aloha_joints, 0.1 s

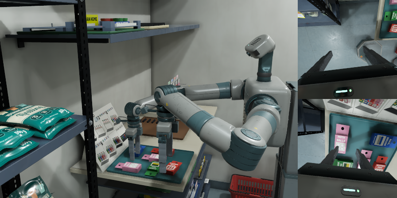R joints 83 1 -89 63 84 -88 -114, 687 64 77, -2 -1 -100, -9 -100 1, 72. L joints 102 79 -83 120 102 -106 43, 444 461 267, 0 0 -100, 0 -100 0, 128. Torso joints 748. Base. Camera 262 1459 788, 23 -94 -26, -97 -23 -2
[1.787, 1.378, -1.444, 2.095, 1.779, -1.842, 0.750, 1.00, 1.457, 0.023, -1.553, 1.091, 1.471, -1.541, -1.982, 0.56, 0.748, 0.000, 0.000, 0.000]

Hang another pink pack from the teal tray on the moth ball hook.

[1.788, 1.376, -1.443, 2.096, 1.781, -1.842, 0.753, 1.00, 1.452, -0.067, -1.550, 0.971, 1.452, -1.526, -2.010, 0.56, 0.748, 0.000, 0.000, 0.000]
